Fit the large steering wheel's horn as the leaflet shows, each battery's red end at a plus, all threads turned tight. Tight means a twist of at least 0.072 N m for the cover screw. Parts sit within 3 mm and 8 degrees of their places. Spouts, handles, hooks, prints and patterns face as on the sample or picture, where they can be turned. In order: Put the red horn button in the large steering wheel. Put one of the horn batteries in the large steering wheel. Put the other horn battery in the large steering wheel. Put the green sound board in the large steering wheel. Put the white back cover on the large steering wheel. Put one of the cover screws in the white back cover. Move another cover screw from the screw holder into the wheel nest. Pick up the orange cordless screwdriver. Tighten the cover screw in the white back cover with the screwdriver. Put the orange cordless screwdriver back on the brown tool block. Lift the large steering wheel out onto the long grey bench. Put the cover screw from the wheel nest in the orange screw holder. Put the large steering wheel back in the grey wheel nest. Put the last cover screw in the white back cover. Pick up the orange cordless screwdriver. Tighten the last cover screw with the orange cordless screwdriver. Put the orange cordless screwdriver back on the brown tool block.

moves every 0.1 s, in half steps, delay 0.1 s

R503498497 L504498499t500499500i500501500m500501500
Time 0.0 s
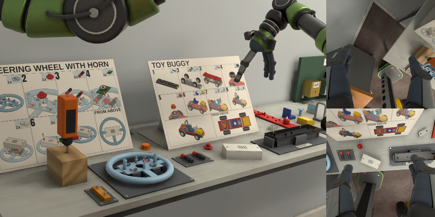C516 R579566597491599512580500560126t500425646i512574647m488574647e635531525 L395556457492600503544501590126t500575645i512426647m488426647e477510437

R511504494 L514500509501500504500t500491500i500509500m500509500
R525512492 L531506523501498510500t500488500i500512500m500512500
R542526486 L555512544504498518500t500489500i500511500m500511500
R559536483 L578516564506496525500t500489500i500511500m500511500
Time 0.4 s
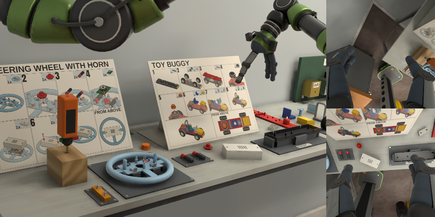C516 R580567596491599512580500560126t500425646i512574647m488574647e636531524 L397557459489599503543502590113t500566646i512436647m488436647e480513437

R569542479 L596518577510496530500t500489500i500511500m500511500
R575544476 L606520584513496533500t500489500i500511500m500511500
R569542476 L609520584515496533500t500489500i500511500m500511500
R558536479 L610520585518496533500t500489500i500511500m500511500
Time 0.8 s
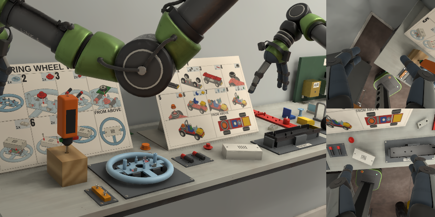C516 R592574593491599512580500560126t500425646i512574647m488574647e641537519 L412560473472596508540504591088t500553646i512448647m488448647e498532441

R540524486 L610518582523498531500t500489500i500511500m500511500
L610518582525498531500t500489500i500512500m500512500
L612516581528500528500t500489500i500512500m500512500
R504500499 L612516581531500526500t500488500i500512500m500512500
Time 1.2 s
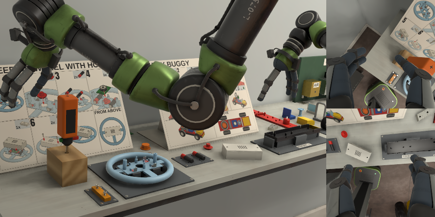C516 R598579591491599512580500560126t500425646i512574647m488574647e645540515 L429563487455587519538500592062t500540646i512461647m488461647e523546442

L612516581531502517500t500488500i500512500m500512500
L612516581530502510500t500487500i500513500m500513500
L610516579525502500500t500494499i500504499m500504499
L609518581523502494500t500484495i500512497m500512497
